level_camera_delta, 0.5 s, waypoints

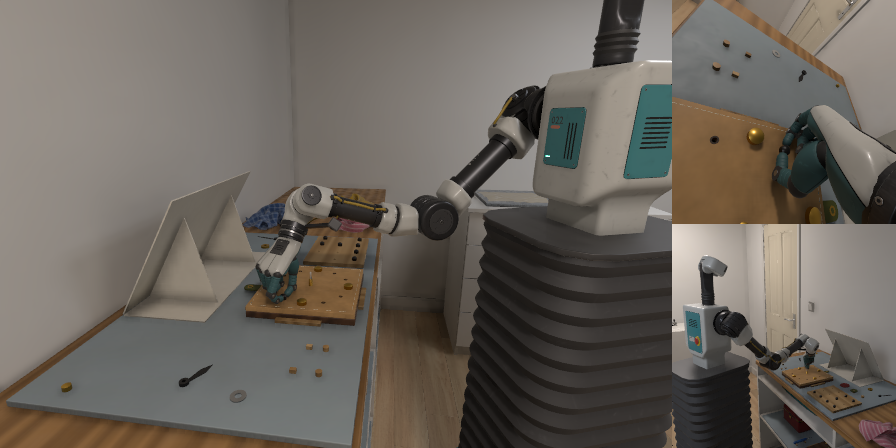R -119 396 745, 0 100 0, -49 0 -87, 4, tips 18 33 106, 18 60 108, 7 45 63, -10 43 56, -22 42 51. Base. Camera 434, 0 28 96, 100 0 0

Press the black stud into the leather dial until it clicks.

R501490502500500500510t500493501i499508500m500499508r500497504l500498505 B500500500
